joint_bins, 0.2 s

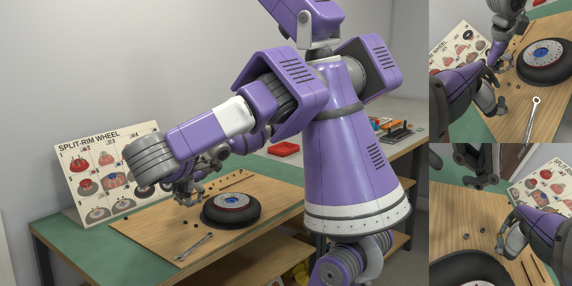R joints 69 13 -89 83 36 -47 36, 452 110 53, 0 0 -100, 69 73 0, 3, tips 18 33 107, 19 58 108, 7 44 67, -10 40 59. L joints 55 73 -75 129 35 -44 41, 358 196 122, 0 0 -100, -86 50 0, 13, tips 17 -27 107, 17 -67 108, 7 -44 74, -10 -40 66. Torso joints 515. Base. Camera -591 967 709, 69 -65 -31, -70 -71 -5

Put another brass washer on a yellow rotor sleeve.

126 151 128 168 124 117 132 0 128 128 128 128 128 128 128 128 127 128 129 128 128 128 128 128 128 128 128 35 128 128 128 128 128 128 128 128 128 128 128 128 128 128 128 128
